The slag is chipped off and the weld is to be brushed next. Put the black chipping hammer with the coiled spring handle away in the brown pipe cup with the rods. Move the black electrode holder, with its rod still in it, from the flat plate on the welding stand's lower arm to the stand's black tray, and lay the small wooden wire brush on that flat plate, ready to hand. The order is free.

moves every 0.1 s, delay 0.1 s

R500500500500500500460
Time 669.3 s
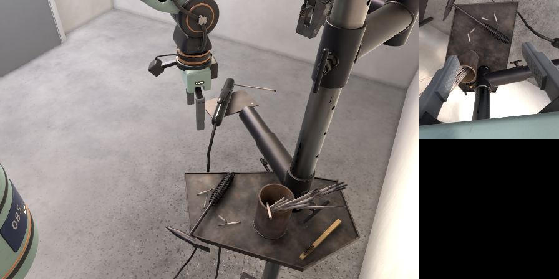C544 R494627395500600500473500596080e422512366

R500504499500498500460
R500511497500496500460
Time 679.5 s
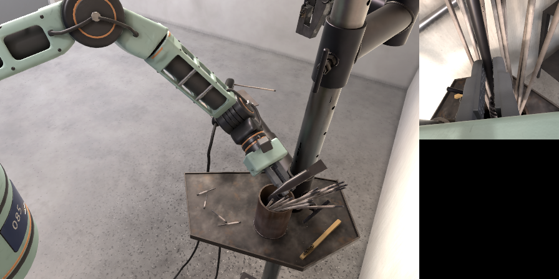C544 R549657359553536424416514448009e447572400

R498508503
R499498501
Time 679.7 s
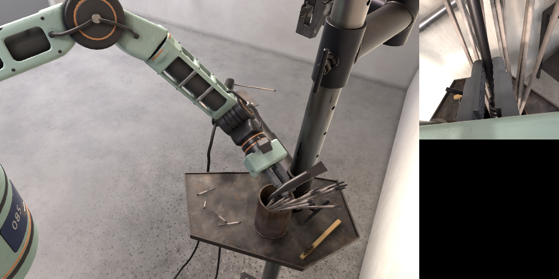C544 R549658359553536423416514448009e447573400

hold
hold
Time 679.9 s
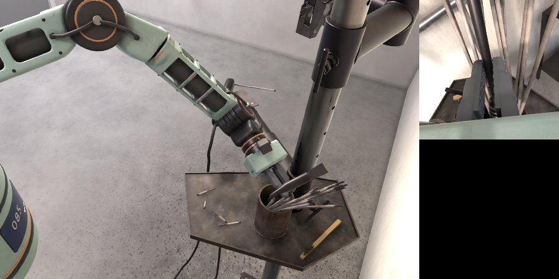C544 R549658359553535423416514448009e447574400

hold
hold
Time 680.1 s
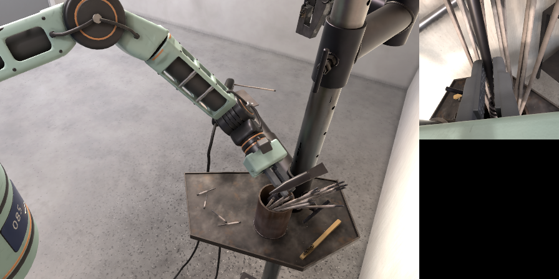C544 R549658359553536423416514448009e447573400

hold
R499499500500500500523
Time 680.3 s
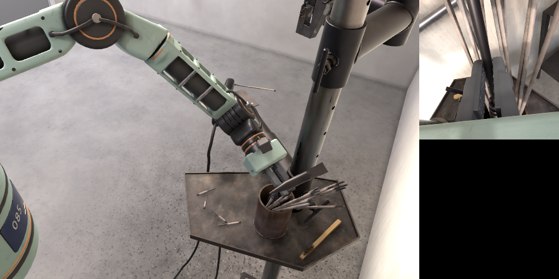C544 R549658359553536423416514448009e447573400

hold
hold
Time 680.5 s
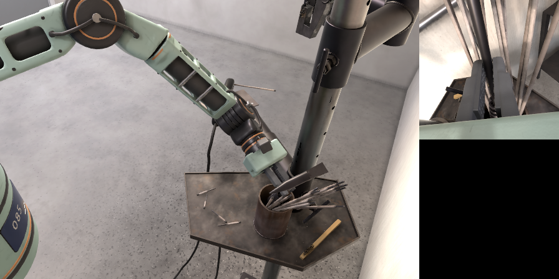C544 R549658359553536423416514448009e447573400

hold
hold
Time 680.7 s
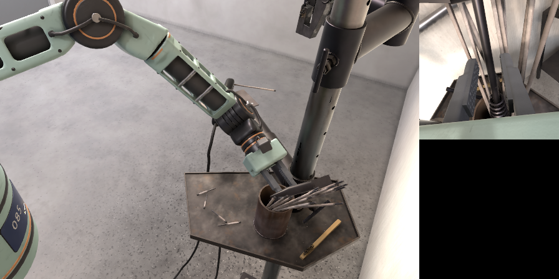C544 R549657359553536423416514448032e447573400

hold
hold
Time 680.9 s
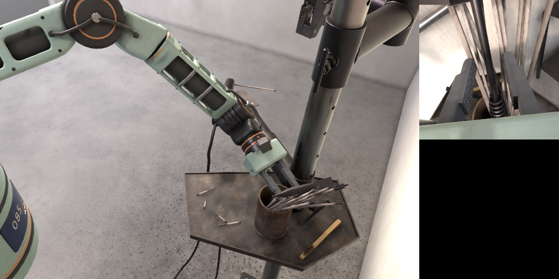C544 R549658359553536423416514448032e447573400

hold
hold
R500499500
R501500500
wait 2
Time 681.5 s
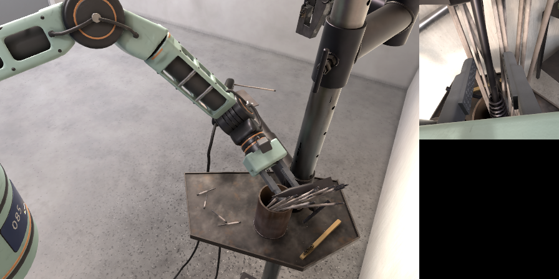C544 R549658359553536423416514448032e447573400

hold
hold
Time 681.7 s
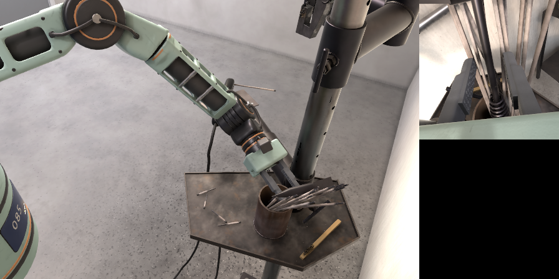C544 R549658359553536423416514448032e447573400

R496497505
R491494513501500500500
R483491528503501500500
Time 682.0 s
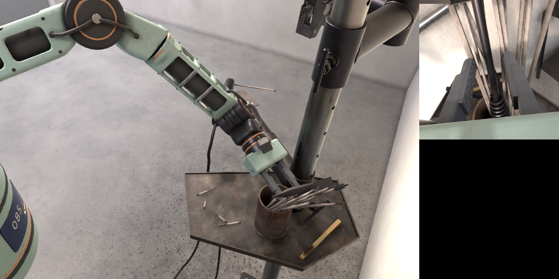C544 R549658359553536423416514448032e447573400

R476489541507503501519
R471491557514505501500
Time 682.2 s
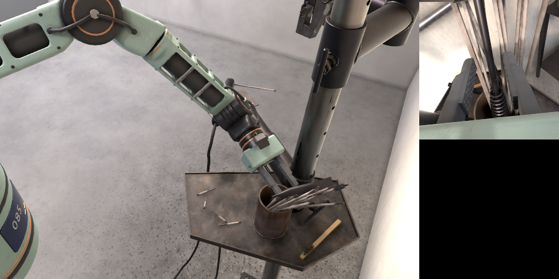C544 R547656363553537424416514448032e445571402

R469494568520508501500
R469499577527511501500
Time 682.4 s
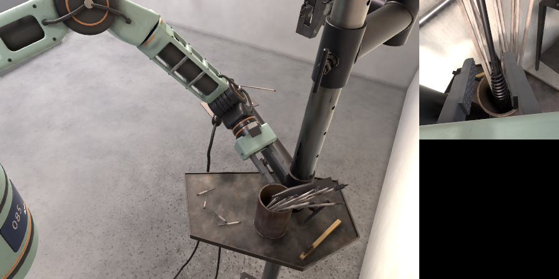C544 R543655371551542425415517451032e442567404

R470503581531513502500
R472505584534514503500
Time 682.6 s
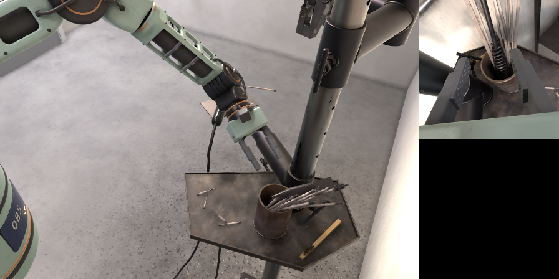C544 R537654384547552429412523458051e440562405

R472505585535514504500
R471505586534514505500
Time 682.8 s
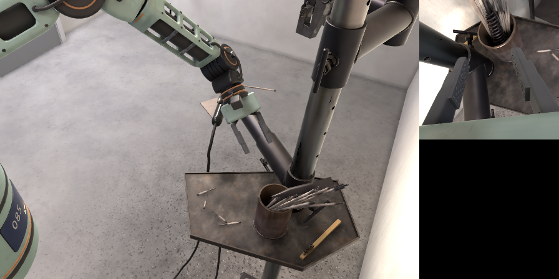C544 R532655398541565437409529470051e439559405

R471505587534514507500
R470505588533513510500
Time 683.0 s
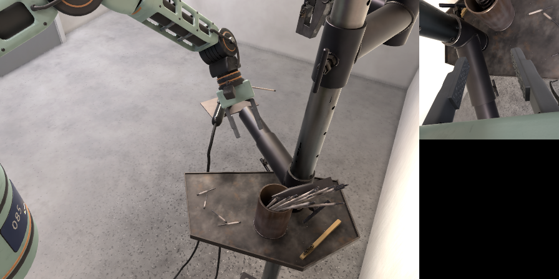C544 R528656412535578448406531484051e439557404

R471505588533513512500
R471505587533512513500
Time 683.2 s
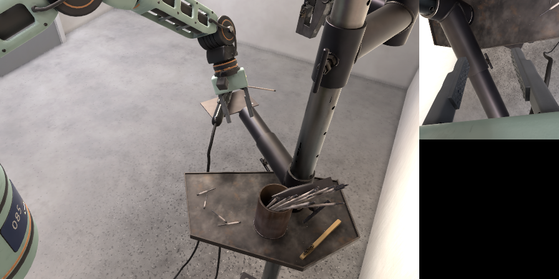C544 R523657427528588461404529497051e439557403

R472506585532512512500
R477510574528511511500
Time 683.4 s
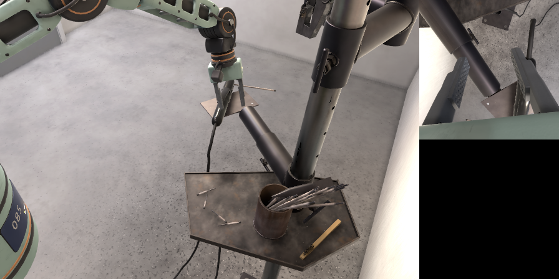C544 R518658442519595477403521508051e440559403

R482514559522509509500
R489516538514505506500
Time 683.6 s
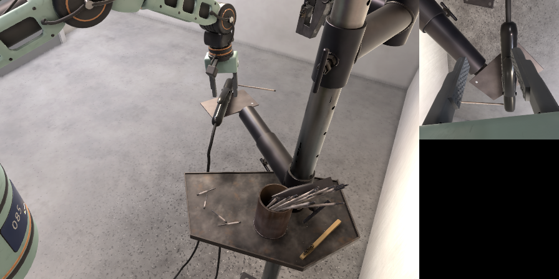C544 R513659455511599493402512518051e442561403

R494516521508503503500
R497511509
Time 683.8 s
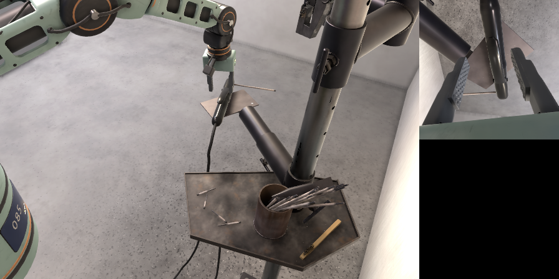C544 R511662464507600502403506523051e443565403

hold
hold
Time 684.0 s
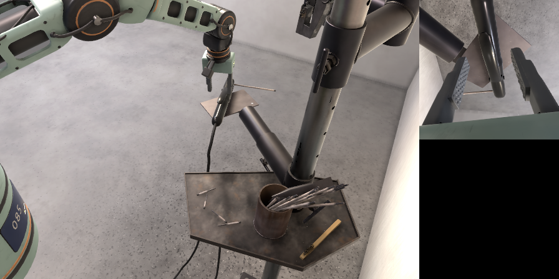C544 R510664466506600504403505524051e443567403

R500500500501500500500
hold
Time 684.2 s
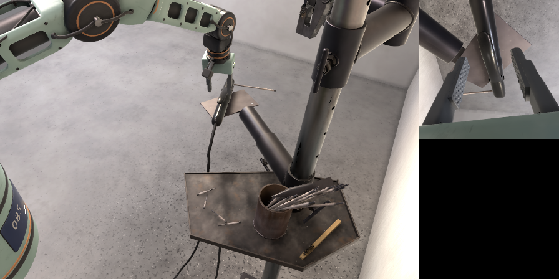C544 R510665466506600505403505524051e443568403

hold
R500499499
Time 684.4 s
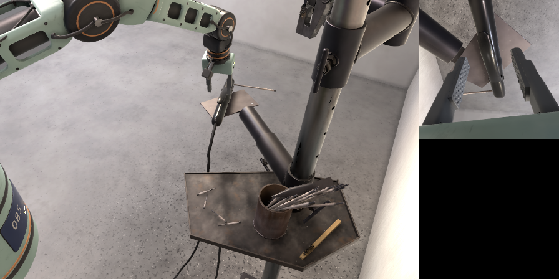C544 R510665466506600505403504524051e443567403

hold
hold
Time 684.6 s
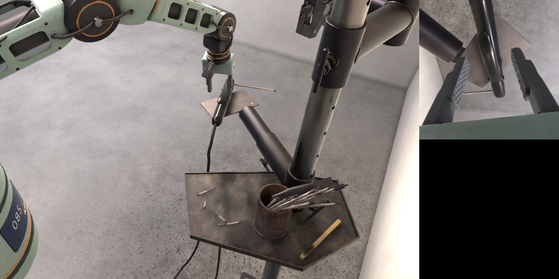C544 R510665466506600506403504524051e443567403

R502505502500500502500
R503513504501500504500
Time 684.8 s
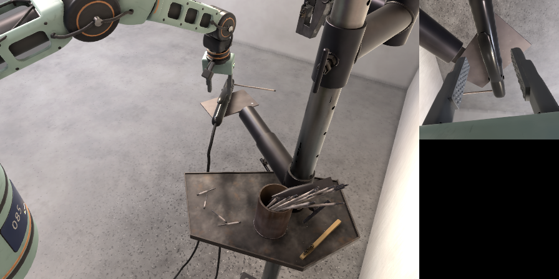C544 R510665466506600506403504524051e443567403

R504528506501500506500
R504540506501500505500
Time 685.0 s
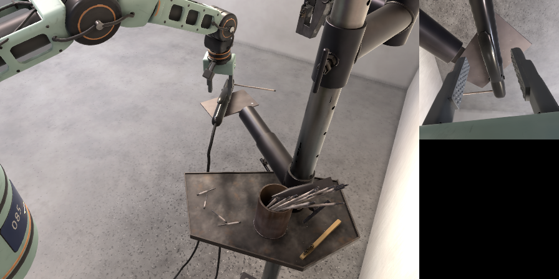C544 R511666466504600506403503524051e444571403

R503546505501500504500
R501545504
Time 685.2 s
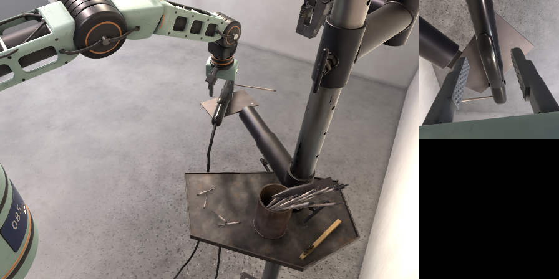C544 R511672467500600506403499524051e445579404

R500534502
R499522501
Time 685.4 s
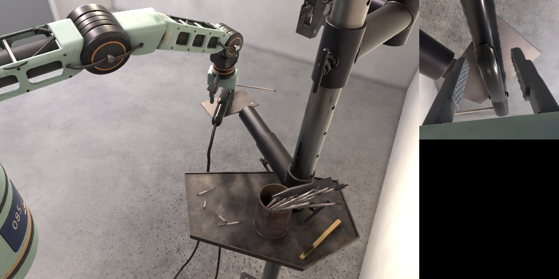C544 R512680468499600507403497524051e445589406

hold
hold
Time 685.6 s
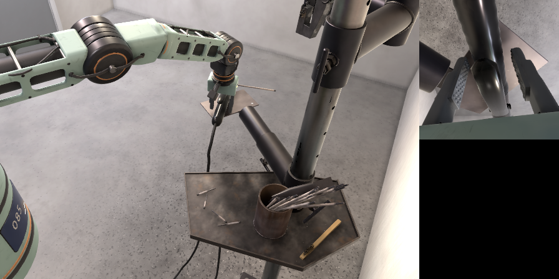C544 R512685468498600507403497524051e445594406

hold
R500500500500500500460
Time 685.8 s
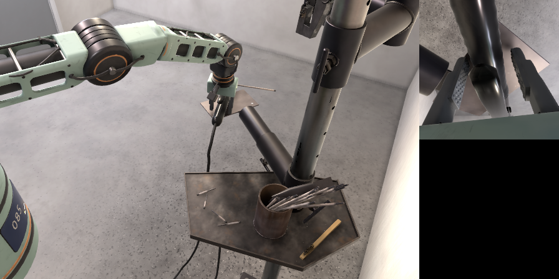C544 R512686468499600507403497524051e445594406

R500500500500500500460
R500500500500500500460
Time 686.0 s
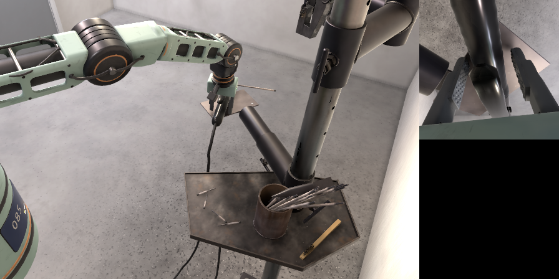C544 R512686468499600507403497524051e445594406

hold
R500499499500500500461
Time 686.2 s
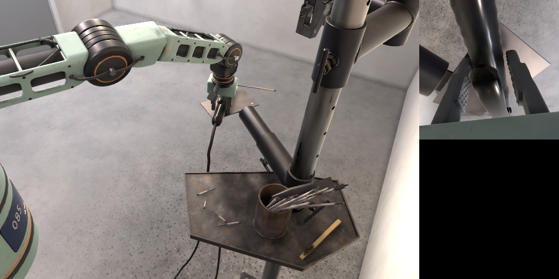C544 R512686469499600507403497524035e445595407

hold
R500498499
R500492499
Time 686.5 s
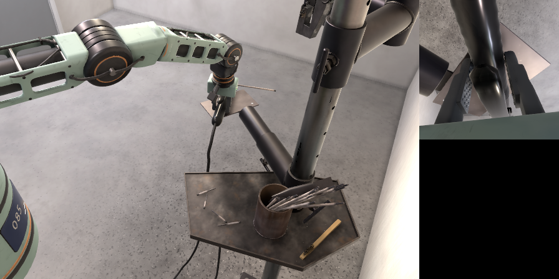C544 R512686469498600507403497524035e445595407

R500484499
R500471500
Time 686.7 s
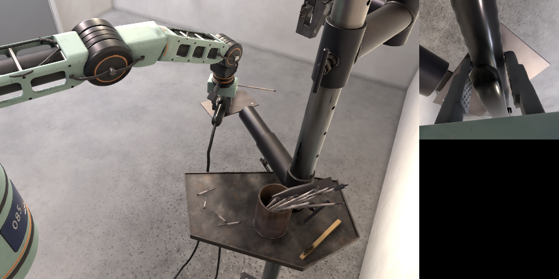C544 R512686468498600507403497524035e445594406

R499460500
R499459500
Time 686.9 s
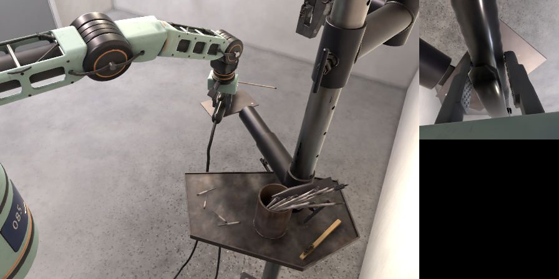C544 R512681468499600507403497524035e445591406

R499466499
R500479499
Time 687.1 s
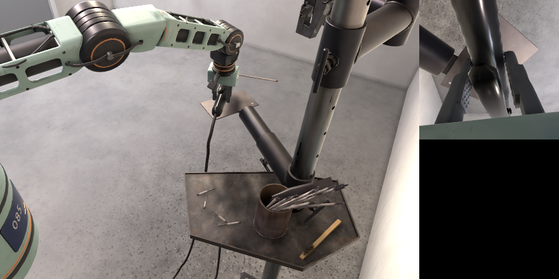C544 R512675469499600507403497524035e445585405

hold
hold
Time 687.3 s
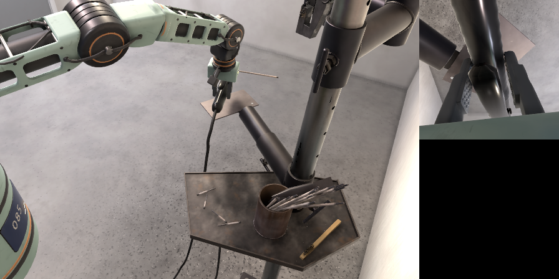C544 R512672468499600507403497524035e445582405

hold
hold
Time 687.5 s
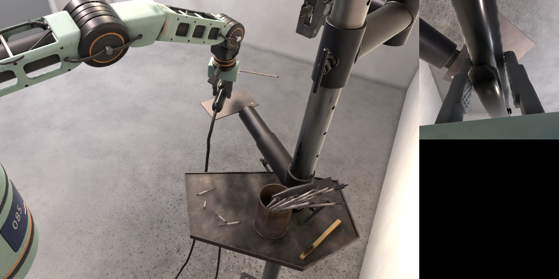C544 R512672469498600507403497524035e445582405

hold
hold
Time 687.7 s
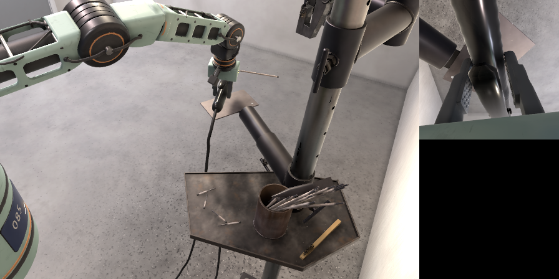C544 R512672469498600507403497524035e445582405

hold
hold
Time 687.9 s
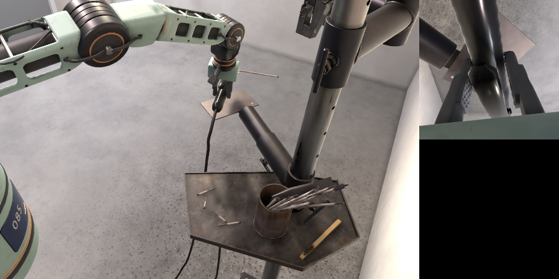C544 R512672469498600507403497524035e445582405

hold
hold
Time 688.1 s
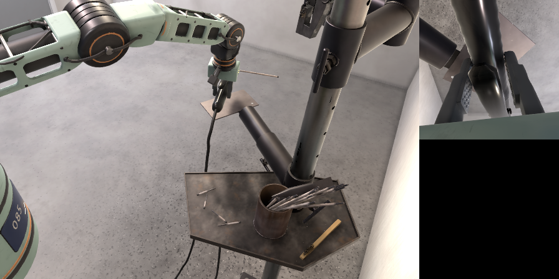C544 R512672469499600507403497524035e445582405

R497497496499503499500
R494498492499507499500
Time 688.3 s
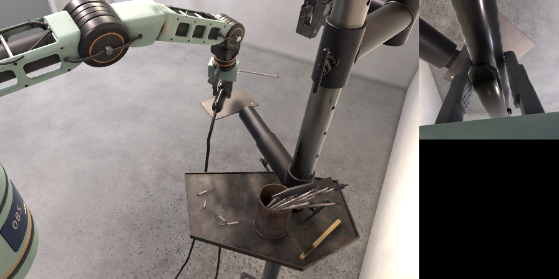C544 R512672469499600507403497524035e445582405

R489498485499514498500
R485499478499521498500
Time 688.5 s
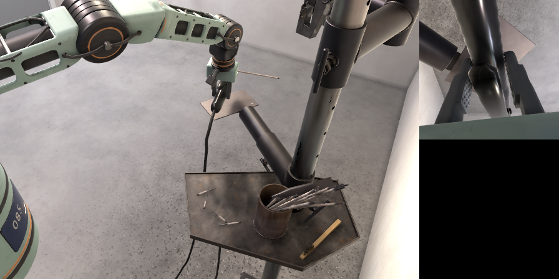C544 R511672467500600507404498529035e445579405

R480499471499527498500
R477500466498532498500
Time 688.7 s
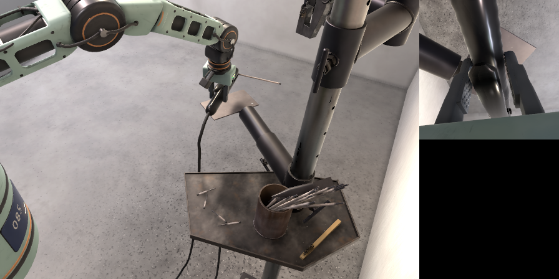C544 R509672464502600507409499541035e445572403

R475501464498534497500
R474501463498535497500
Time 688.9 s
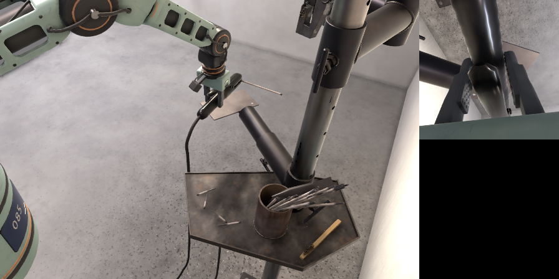C544 R505673458505600505418501558035e443564402

R473501463498535497500
R474501463499535497500
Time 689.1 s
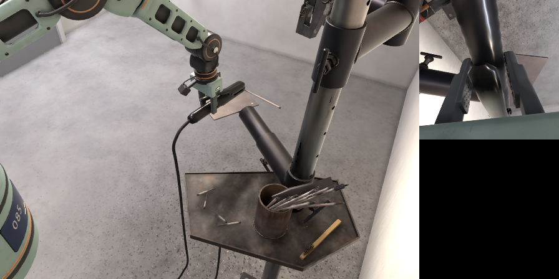C544 R501674452508600503432503573035e440557402

R476503462499536498500
R480506460499535498500
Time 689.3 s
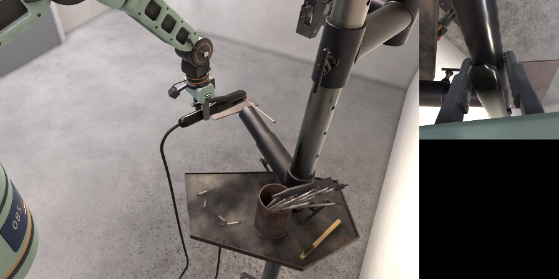C544 R496674446510599501449505586035e437551403

R487511457500535499500
R495517454502535500500
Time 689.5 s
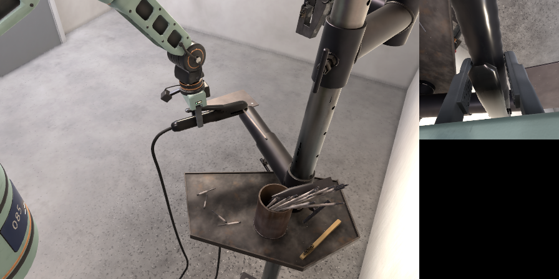C544 R493676439511599498468505595035e434547404

R504524451504535502500
R510529449505534503500
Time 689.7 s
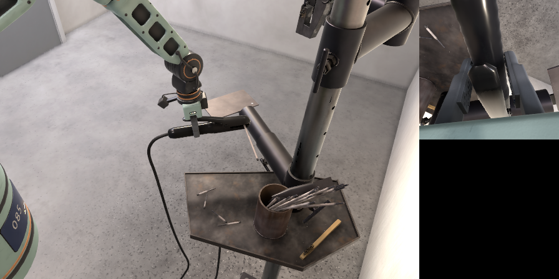C544 R493679431511599497489504599035e433546404

R515535451505531503500
R517539456505527502500
